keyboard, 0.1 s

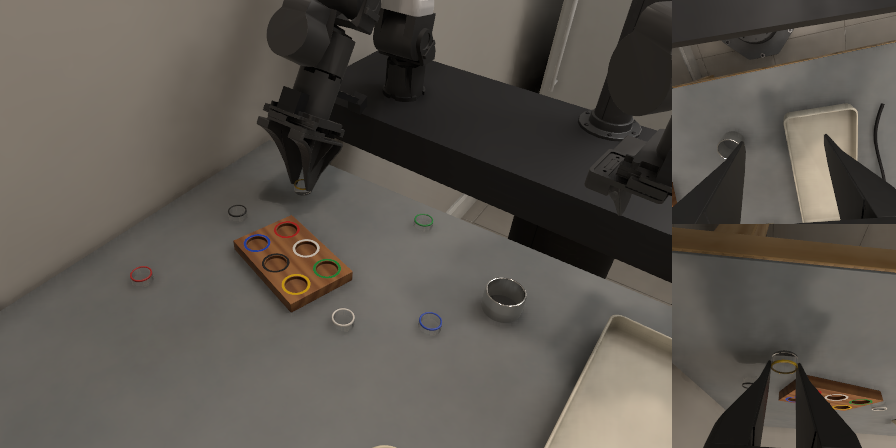R -41 453 638, -33 84 -44, 80 0 -60, 24. L 320 338 412, -3 100 -2, 75 1 -66, 75. Camera 480, 1 64 77, 100 -1 0

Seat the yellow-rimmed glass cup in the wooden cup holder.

R> a5 r11 s10 k1 x2
